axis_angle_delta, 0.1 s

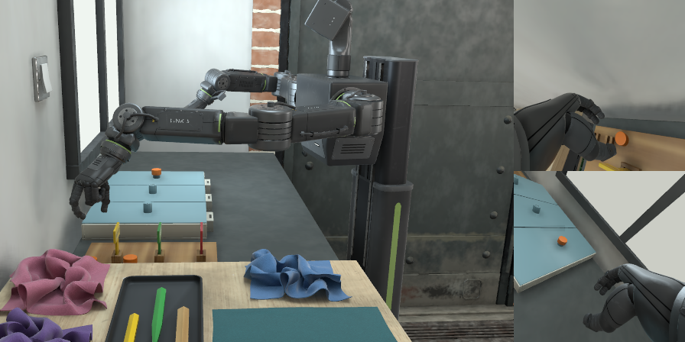R 410 -399 152, 0 0 -100, 99 10 0, 39, tips 13 13 104, 20 65 105, 6 66 105, -9 34 55, -18 33 50. L 725 316 124, -1 0 -100, -84 -54 1, 42, tips 13 -12 105, 20 -66 105, 6 -66 105, -8 -34 55, -18 -33 50. Base. Camera 695 1467 501, -26 -93 -25, -96 26 3

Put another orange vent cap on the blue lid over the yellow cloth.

right gripper: 4.0; thumb: 0.0 0.0 0.0; ring: 0.0 0.0 0.0; little: 0.0 0.0 0.0
left position: 0.7 1.5 -3.7; rotation: 0.10 -0.14 0.98 2.7; gripper: 4.2; thumb: 0.0 0.0 0.0; index: 0.0 0.0 0.0; middle: 0.0 -0.1 0.0; ring: 0.0 0.0 0.0; little: 0.0 0.0 0.0
base: 0.0 0.0 0.0
